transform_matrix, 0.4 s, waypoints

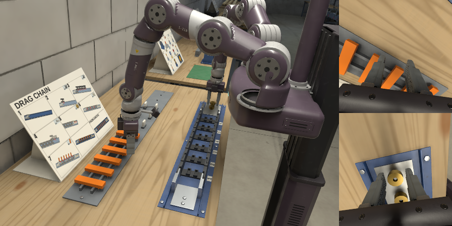R 234 -530 27, 0 -1 -100, -100 3 0, 41. L 466 136 81, 0 0 -100, -38 92 0, 42. Base. Camera 144 958 656, 20 -88 -44, -96 -25 7
right matrix: -0.034 -0.999 0.004 0.234 -0.999 0.034 -0.006 -0.530 0.006 -0.005 -1.000 0.027; gripper: 0.041
left matrix: -0.924 -0.382 0.002 0.466 -0.382 0.924 0.002 0.136 -0.002 0.001 -1.000 0.081; gripper: 0.042
base: 0.000 0.000 0.000

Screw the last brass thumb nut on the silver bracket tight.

right matrix: -0.037 -0.999 0.005 0.234 -0.999 0.036 -0.006 -0.530 0.006 -0.005 -1.000 0.027; gripper: 0.001
left matrix: -0.924 -0.381 -0.004 0.466 -0.381 0.924 0.001 0.136 0.003 0.002 -1.000 0.081
base: 0.000 0.001 0.000
